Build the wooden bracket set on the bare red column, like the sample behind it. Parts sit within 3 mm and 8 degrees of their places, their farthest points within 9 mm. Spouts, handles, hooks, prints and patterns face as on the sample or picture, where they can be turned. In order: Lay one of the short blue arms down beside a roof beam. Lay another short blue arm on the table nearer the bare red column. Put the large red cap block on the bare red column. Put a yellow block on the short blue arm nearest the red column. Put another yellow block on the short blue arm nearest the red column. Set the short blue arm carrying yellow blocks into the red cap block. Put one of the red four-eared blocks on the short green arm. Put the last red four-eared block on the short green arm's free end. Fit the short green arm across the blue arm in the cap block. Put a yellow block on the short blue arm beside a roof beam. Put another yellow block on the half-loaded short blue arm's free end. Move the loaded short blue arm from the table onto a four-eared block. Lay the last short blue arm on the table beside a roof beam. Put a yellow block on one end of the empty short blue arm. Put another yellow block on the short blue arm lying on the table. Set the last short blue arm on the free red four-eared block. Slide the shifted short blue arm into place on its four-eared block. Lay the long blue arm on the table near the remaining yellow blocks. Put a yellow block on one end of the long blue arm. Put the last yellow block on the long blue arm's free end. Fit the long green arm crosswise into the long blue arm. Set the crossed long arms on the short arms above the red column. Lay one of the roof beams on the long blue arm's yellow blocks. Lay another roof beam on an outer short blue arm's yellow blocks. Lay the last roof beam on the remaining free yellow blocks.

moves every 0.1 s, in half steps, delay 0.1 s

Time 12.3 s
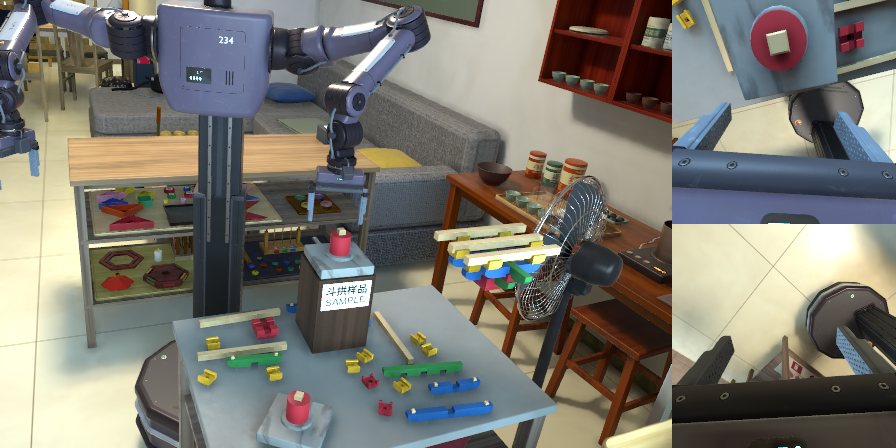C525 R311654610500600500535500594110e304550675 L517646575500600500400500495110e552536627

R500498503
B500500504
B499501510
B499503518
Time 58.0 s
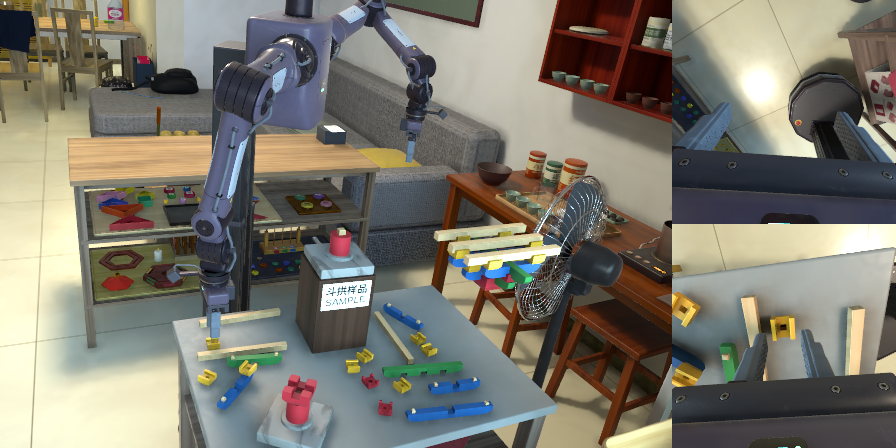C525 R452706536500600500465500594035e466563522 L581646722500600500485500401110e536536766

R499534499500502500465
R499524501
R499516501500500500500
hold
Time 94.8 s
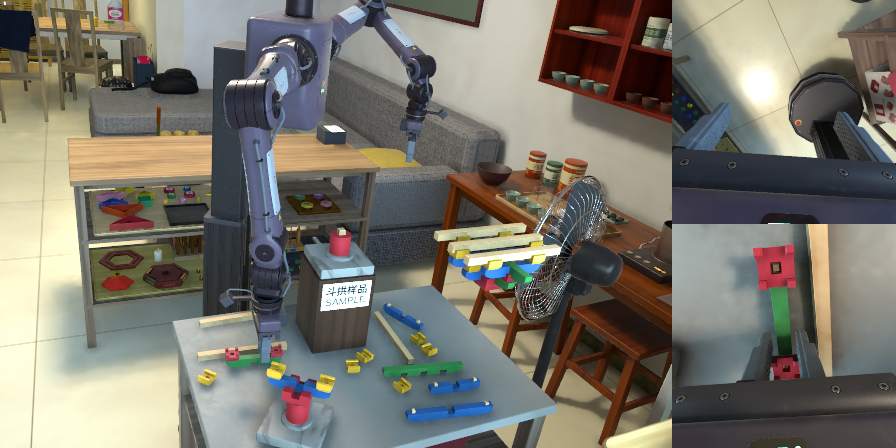C525 R482712524500600500475500597017e469567522 L581646722500600500485500401110e536537766

hold
hold
hold
R499490501
R499474501
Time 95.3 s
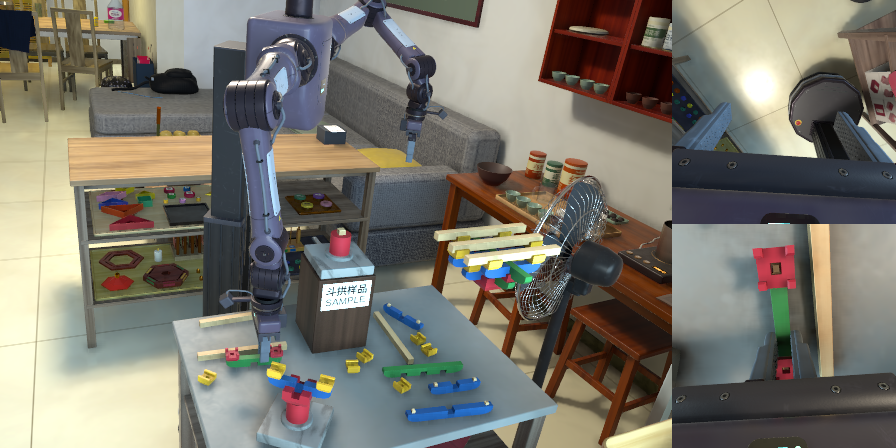C525 R482712524500600500475500597014e470568522 L581646722500600500485500401110e536537766

R499458501
R499448504500498500500
R501448499499490501500
R506450489497482506500
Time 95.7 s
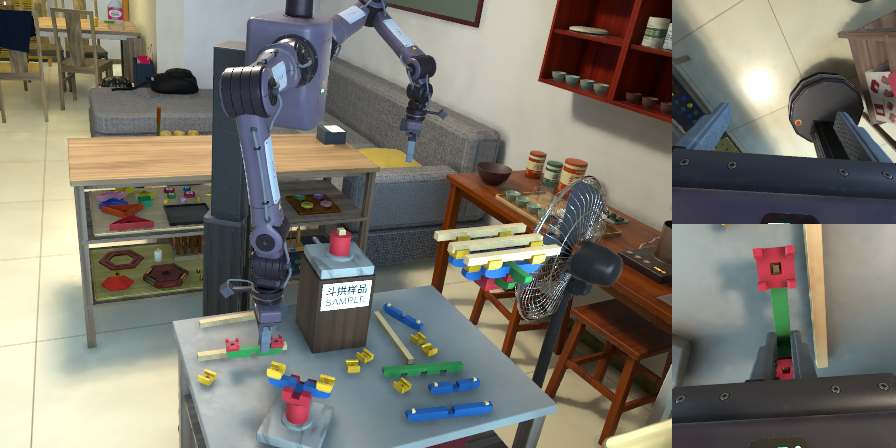C525 R482704524500600500474500597014e467560522 L581646722500600500485500401110e536537766

R516440470494480508500
R526428452491480514500
R532430441490482518500
R536438434490484518500
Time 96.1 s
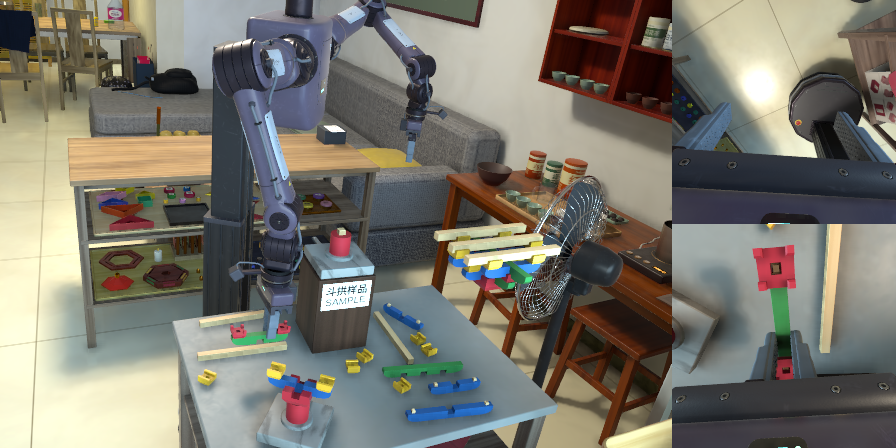C525 R486690518494600495460502592014e464550524 L581646722500600500485500401110e536537766

R539450425491480517500
R542460420493476515500
R540464424500472511500
R535466433506468506500
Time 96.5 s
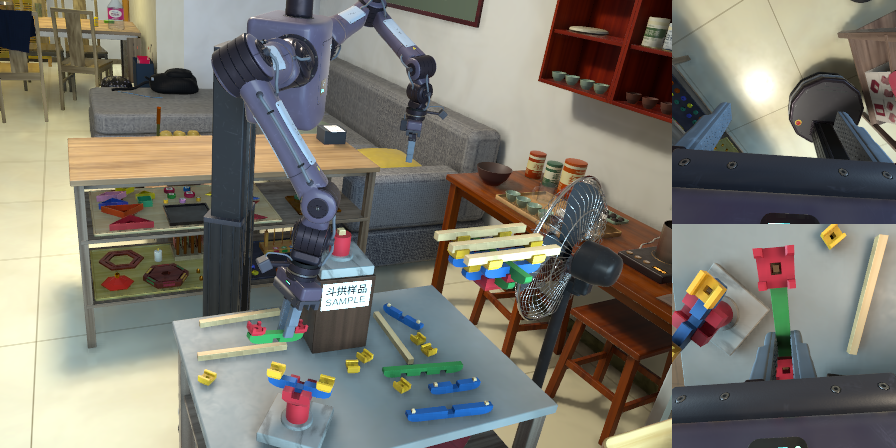C525 R495679501482597487446502584014e465551523 L581646722500600500485500401110e536537766

R528468442508468500500
R523472452510468496500
R519478462510468493500
R514488472511468492500
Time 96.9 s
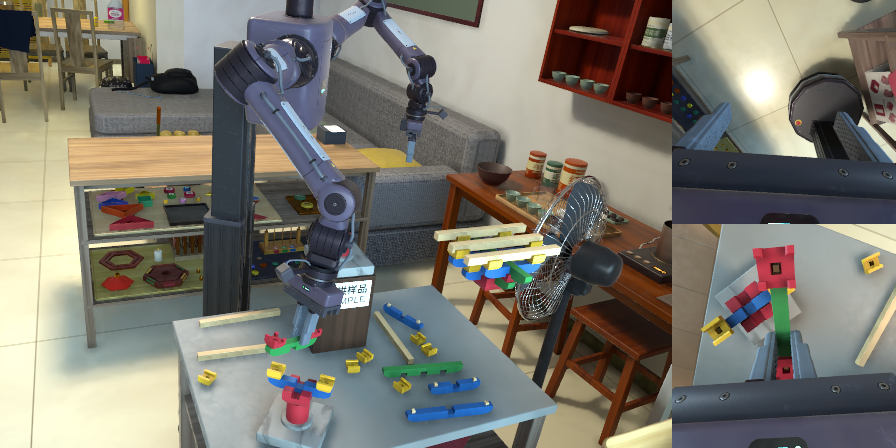C525 R502672488484598489427496568014e466553523 L581646722500600500485500401110e536537766

R509498480511470492500
R504506487510470490500
R502514490510468490500
R499518493509468492500
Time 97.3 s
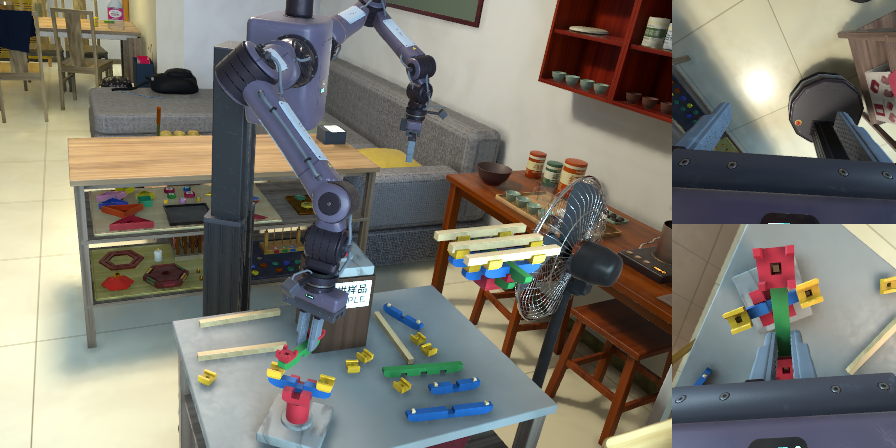C525 R505672482493600495413496548014e467553523 L581646722500600500485500401110e536537766

R497522497506472492500
R497524500504478493500
R499526501501486496500
R499524501
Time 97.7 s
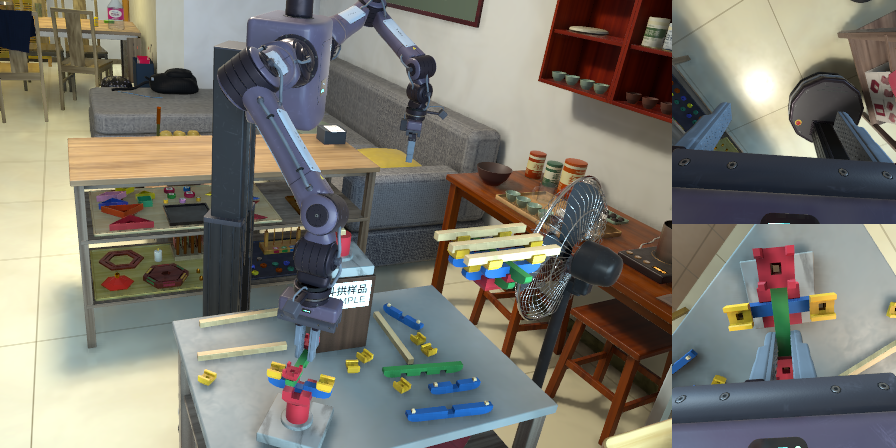C525 R505677481499600500404499528014e468556522 L581646722500600500485500401110e536537766

R497514503
R497502503500500500500
hold
hold
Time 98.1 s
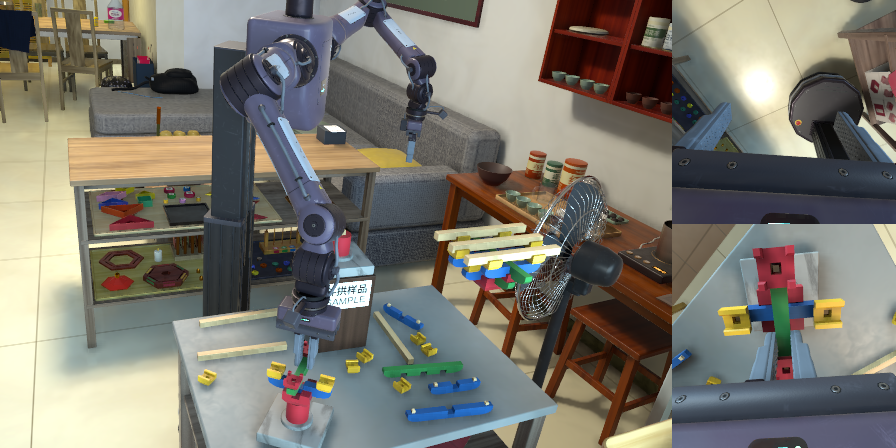C525 R505681481500600500403500526014e469558522 L581646722500600500485500401110e536537766

hold
hold
R497496503
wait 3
R501502501
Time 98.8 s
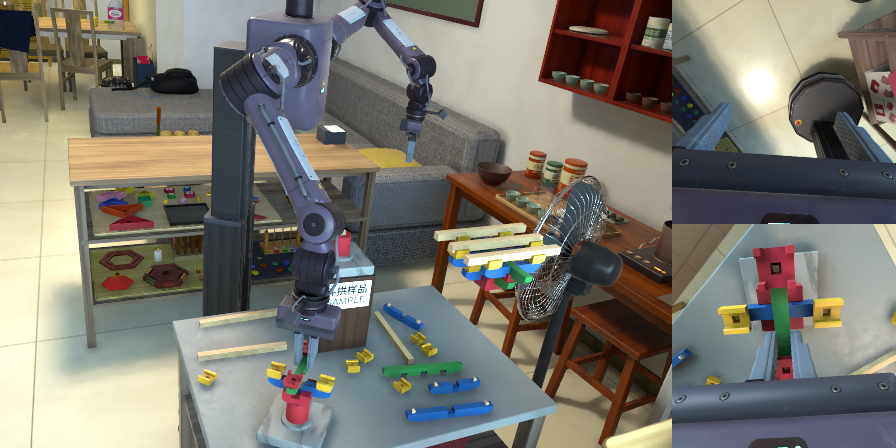C525 R505681481500600500403500526014e469558522 L581646722500600500485500401110e536537766

R501508501501500499500
R499516501
R497518500
R500518503
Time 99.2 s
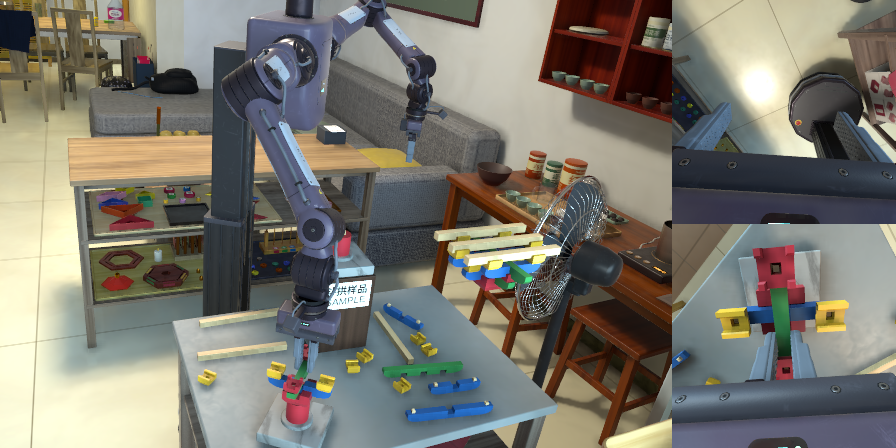C525 R505683481500600501403500526014e469560522 L581646722500600500485500401110e536537766

R499518504
R499528504
R497532503
R499524501
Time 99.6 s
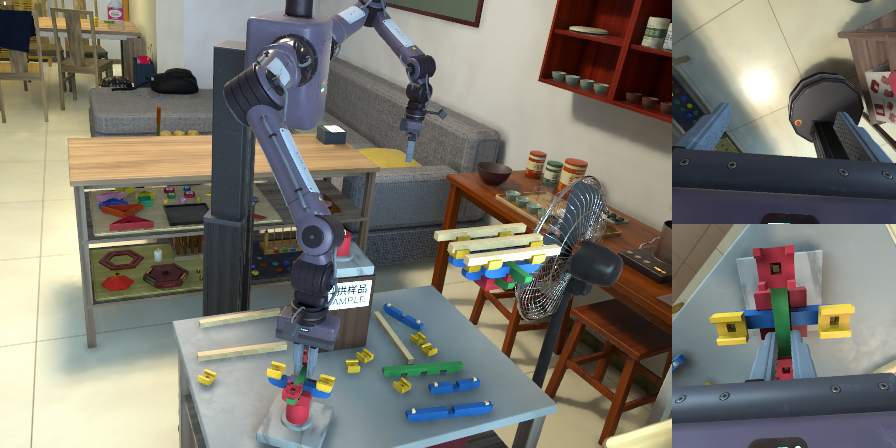C525 R505687481501600500403501526014e471563522 L581646722500600500485500401110e536537766

hold
hold
R499502504500500500511
R499498504
hold
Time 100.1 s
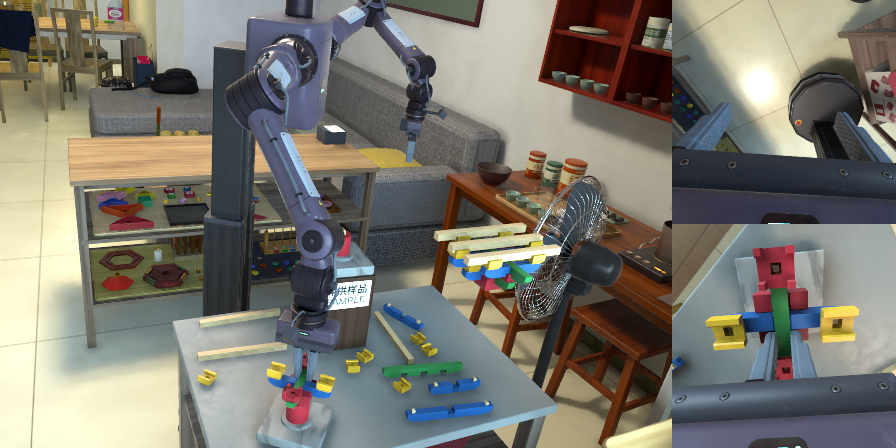C525 R505688481500600500403500526014e471565522 L581646722500600500485500401110e536537766

hold
hold
R497496503
R497496503
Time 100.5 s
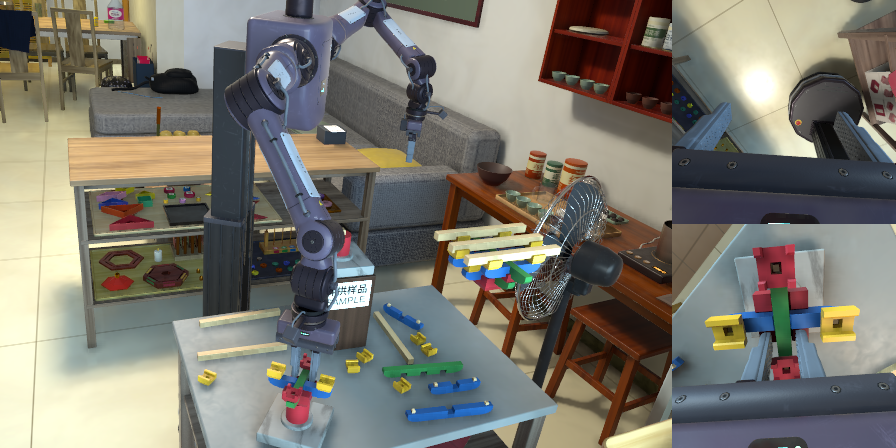C525 R505688481500600500403500526025e471564522 L581646722500600500485500401110e536537766

hold
hold
R499472501
R496448504500500500520
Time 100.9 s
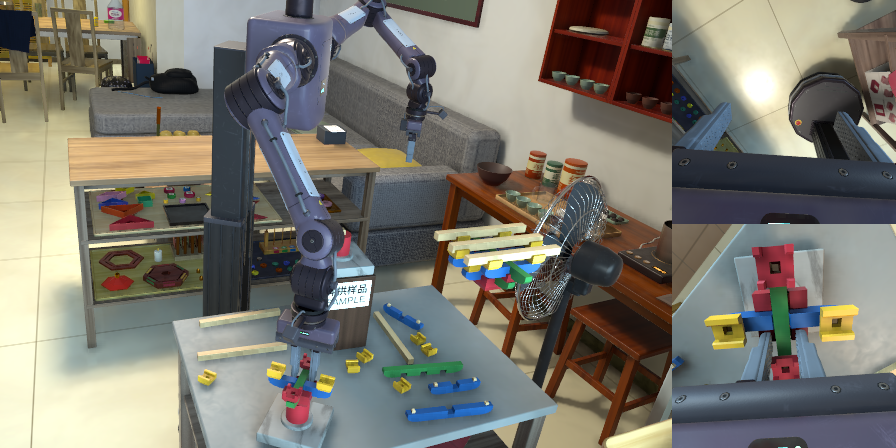C525 R505688481500600500403500526025e471564522 L581646722500600500485500401110e536537766

R484442510500502500500
R467452518500504500500
R439474529500506500500e469448511
R416496540500506500500
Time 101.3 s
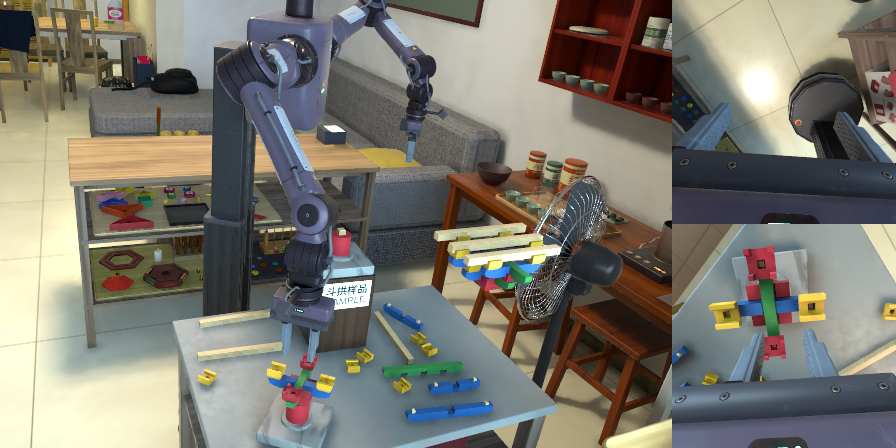C525 R500677483500600500404500528045e467553523 L581646722500600500485500401110e536537766

R409508544500506497500
R406514544500506500500
R409518544500506500500
R410520543500506500500
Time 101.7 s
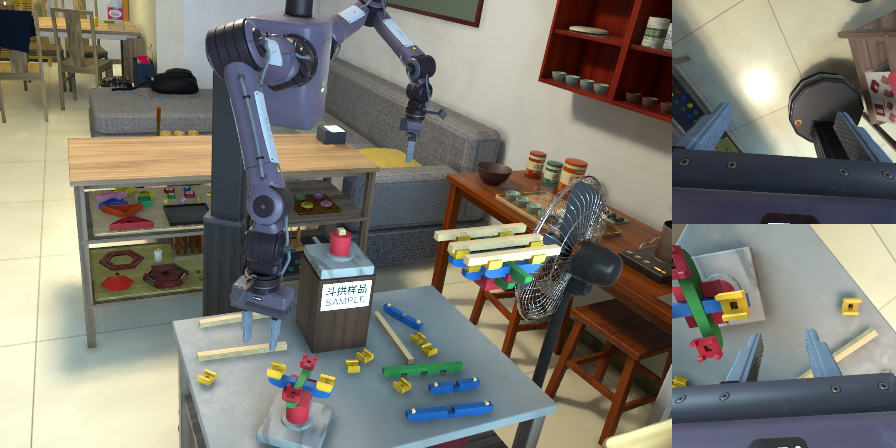C525 R480679493500600500406500533045e461543525 L581646722500600500485500401110e536536766

R412524541500508500500
R415530541500508500500
R426550536500506500500
R442568526500506500500
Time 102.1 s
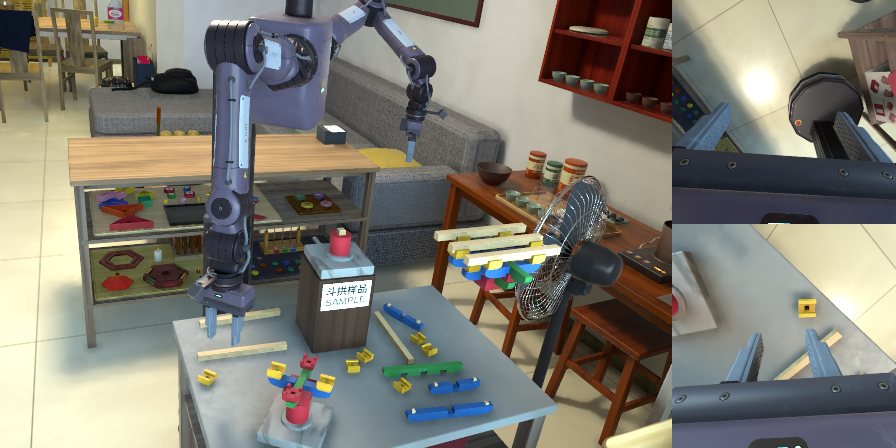C525 R461686502500600500408500538045e460543526 L581646722500600500485500401110e536536766

R464572518500506500500
R483566511500504500500
R491550506
R496532504
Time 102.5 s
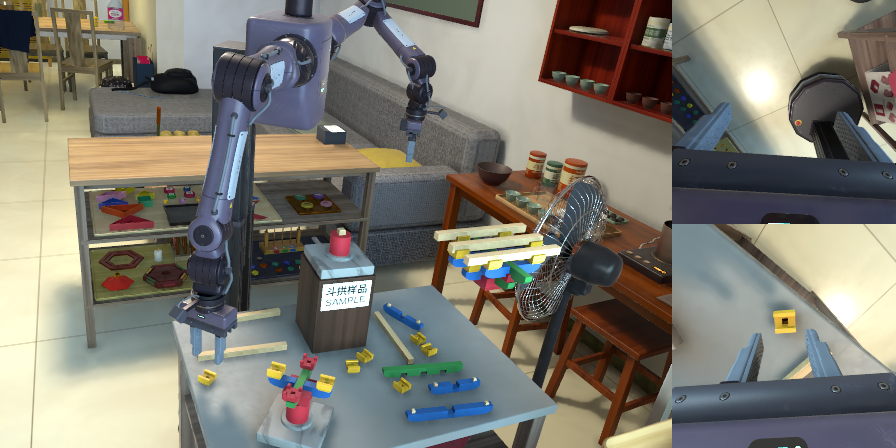C525 R454701505500600501409500541045e464557523 L581646722500600500485500401110e536536766

R497516503
hold
hold
R499498501500502500500
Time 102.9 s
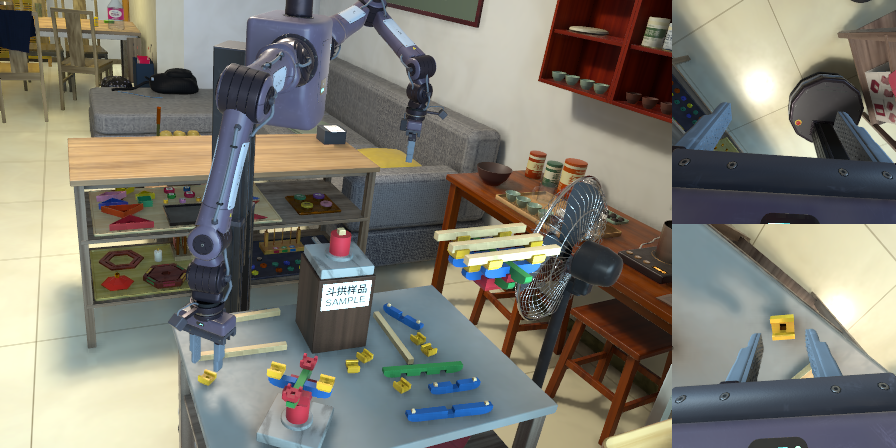C525 R454705505500600500409500541045e466562522 L581646722500600500485500401110e536536766

hold
hold
R501516501
R501532501
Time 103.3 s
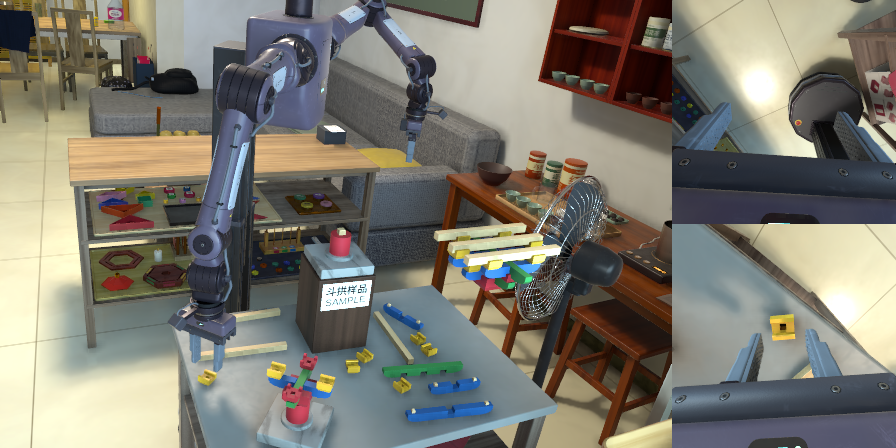C525 R454705505500600500409500542045e466562522 L581646722500600500485500401110e536536766

R500538500500498500500
R499534499499498501460
R499524501499500501460
R500514503500500500460
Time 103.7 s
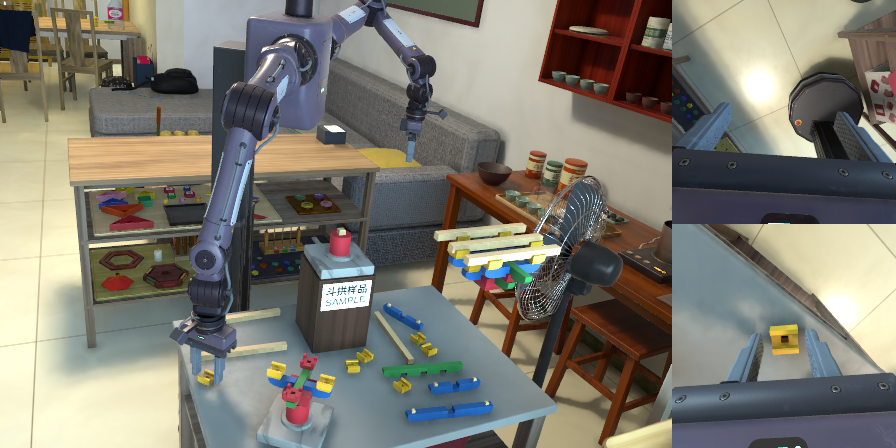C525 R454713505500600500409500541045e469570523 L581646722500600500485500401110e536536766

R499506501
R497502503500500500471
hold
hold
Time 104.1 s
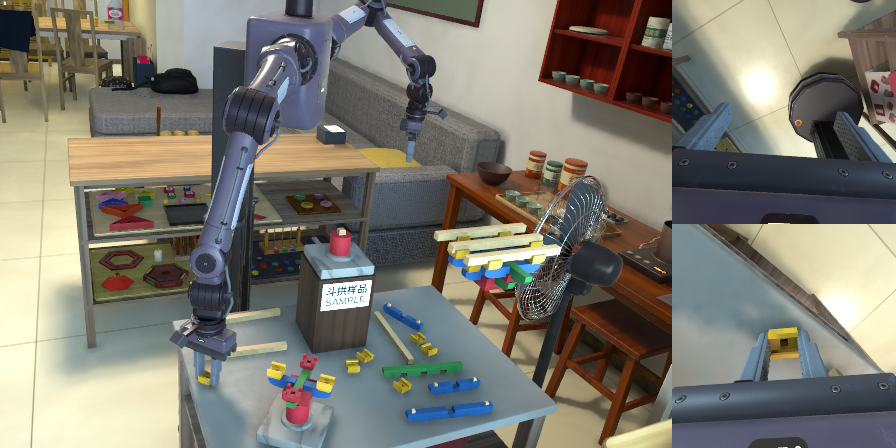C525 R454714505500600500409500541027e469572523 L581646722500600500485500401110e536536766

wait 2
R499488501
R499472501
R499458501
R501448501
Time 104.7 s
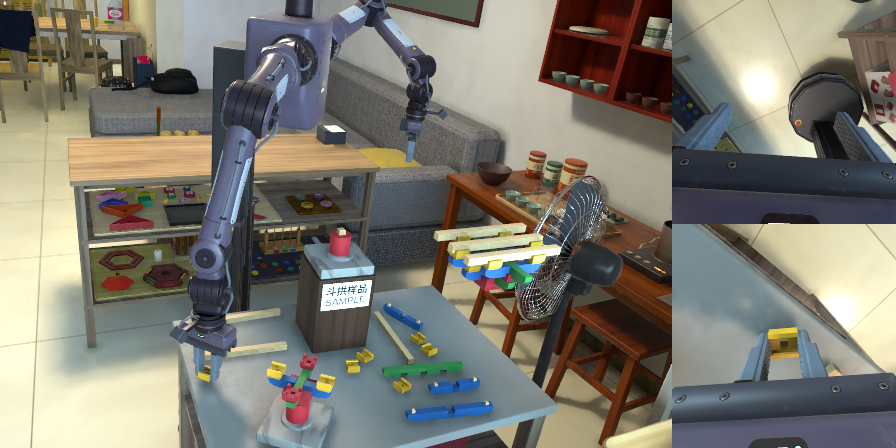C525 R454710505499600500409499541027e468569523 L581646722500600500485500401110e536536766

R513440502499502496500
R527436499499502490500
R544434493499494487500e472432511
R558430491496484484500
